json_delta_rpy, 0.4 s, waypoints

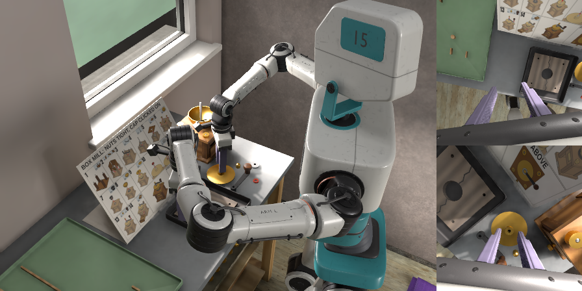R 430 -211 55, 0 0 -100, 43 -90 0, 40. L 450 139 197, 0 0 -100, 5 -100 0, 61. Base. Camera 140 1009 1215, 18 -74 -65, -97 -24 0

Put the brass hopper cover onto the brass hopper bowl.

{"right": {"position": {"x": 1.1, "y": 0.1, "z": -31.2}}}
